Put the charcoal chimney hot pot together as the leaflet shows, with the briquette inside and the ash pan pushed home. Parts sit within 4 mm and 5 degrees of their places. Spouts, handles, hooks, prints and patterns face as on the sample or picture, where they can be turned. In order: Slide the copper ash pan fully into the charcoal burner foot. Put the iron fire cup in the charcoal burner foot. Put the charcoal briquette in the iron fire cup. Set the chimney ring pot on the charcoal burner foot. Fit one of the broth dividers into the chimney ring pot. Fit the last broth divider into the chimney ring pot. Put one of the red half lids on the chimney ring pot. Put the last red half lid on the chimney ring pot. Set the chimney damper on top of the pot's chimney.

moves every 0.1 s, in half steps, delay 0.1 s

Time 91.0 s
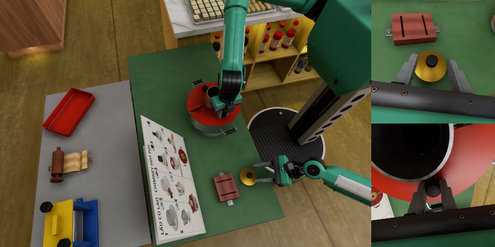C561 R532706373499600500593500536022e546616458 L565732315419559507508500600053e686673265

R502500501
hold
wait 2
R502498504499500502519 L495508503
L486518504500498500500e491534508
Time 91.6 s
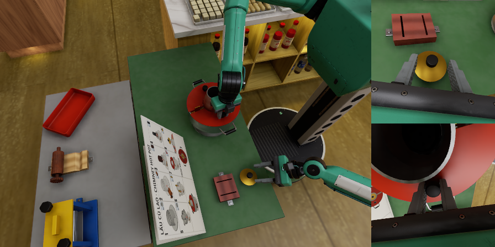C561 R532707373499600500593501536022e546616458 L565732315419559507508500600053e686673265

L478532505e486552514
L475540505e485560518
R502500501 L478532505e484546516
L486518504e490528509
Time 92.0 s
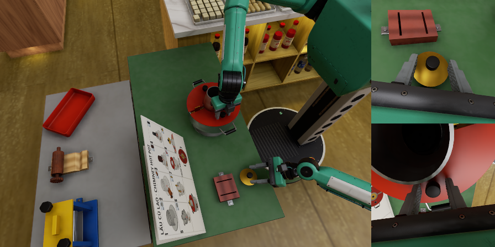C561 R532707373499600500593501536041e546616458 L560739316419559506508500600053e683684268

hold
L500500503
hold
L502498501500500500460
